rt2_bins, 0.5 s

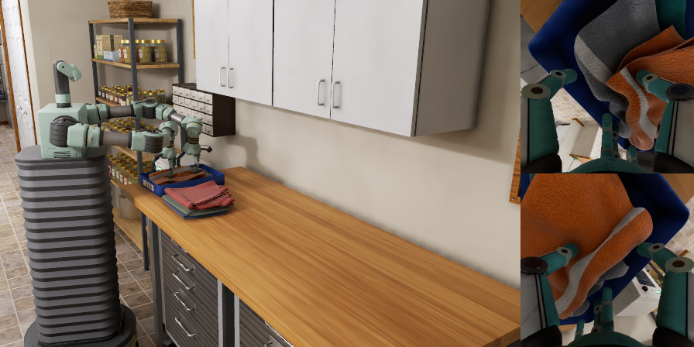R 469 126 74, -10 25 -96, -35 90 26, 96, tips 0 -55 146, 49 28 146, -49 28 146. L 599 177 75, -10 25 -96, 37 -89 -26, 96, tips 0 55 147, 49 -28 147, -49 -28 147. Base. Camera 420 -2354 765, 21 94 -28, 98 -21 1

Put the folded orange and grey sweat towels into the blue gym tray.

0 127 129 127 125 127 128 83 128 127 128 128 128 128 128 128 128 128 129 127 125 125 128 83 128 129 128 128 128 128 128 128 128 128 128 128
